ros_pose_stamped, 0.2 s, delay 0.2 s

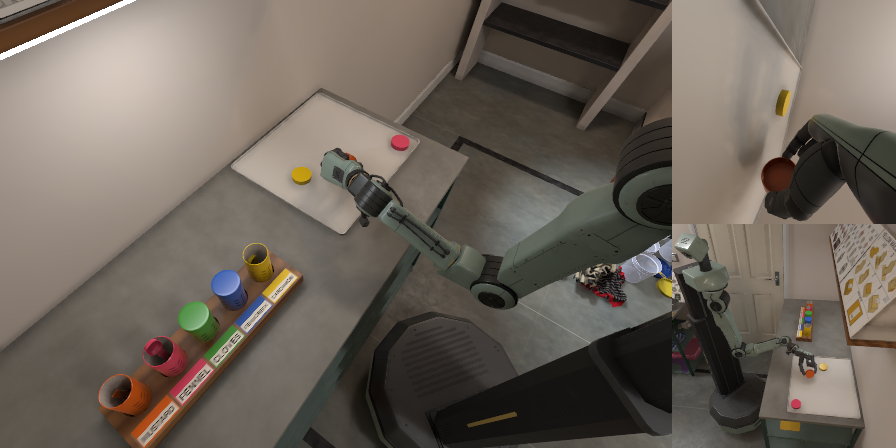R 603 244 55, 72 -53 -45, 60 80 0, 36, tips 20 18 149, 19 92 150, 8 54 76, -14 51 68. Base. Camera -75 526 822, 52 -20 -83, -31 -95 4
pose: {position: {x: 0.6026, y: 0.2437, z: 0.0551}, orientation: {x: 0.269, y: 0.808, z: -0.165, w: 0.498}}
gripper: {position: 0.0359}
thumb: {thumb_x: 0.0195, thumb_y: 0.0178, thumb_z: 0.1487}
index: {index_x: 0.0193, index_y: 0.0918, index_z: 0.1498}
middle: {middle_x: 0.0080, middle_y: 0.0539, middle_z: 0.0758}
ring: {ring_x: -0.0136, ring_y: 0.0514, ring_z: 0.0675}
base: {forward: 0.0000, left: 0.0000, turn_left: 0.000}

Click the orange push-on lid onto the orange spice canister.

pose: {position: {x: 0.6023, y: 0.2447, z: 0.0410}, orientation: {x: 0.269, y: 0.808, z: -0.165, w: 0.498}}
gripper: {position: 0.0208}
thumb: {thumb_x: 0.0204, thumb_y: 0.0319, thumb_z: 0.1473}
index: {index_x: 0.0208, index_y: 0.0788, index_z: 0.1479}
middle: {middle_x: 0.0080, middle_y: 0.0531, middle_z: 0.0764}
ring: {ring_x: -0.0136, ring_y: 0.0510, ring_z: 0.0678}
base: {forward: 0.0000, left: -0.0001, turn_left: 0.000}
